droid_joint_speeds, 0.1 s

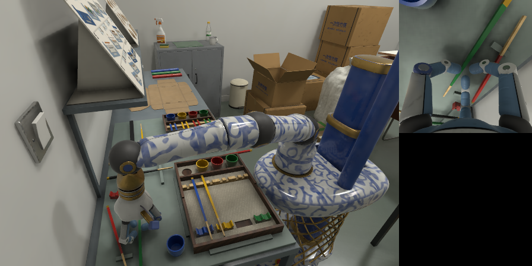R joints -31 63 -46 41 40 83 4, 680 183 23, 7 0 -100, 100 -2 7, 18, tips 0 -18 132, 14 8 132, -14 8 132. Torso joints 417. Base. Camera 606 573 569, -21 -81 -54, -97 26 0

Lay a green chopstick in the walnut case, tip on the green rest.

[0.00, 0.01, 0.02, 0.01, 0.00, -0.02, -0.04, 0.87, 0.000, 0.000, 0.000, 0.000, 0.000, 0.000, 0.000, 0.000, 0.000, 0.000, 0.000, 0.000, 0.00]
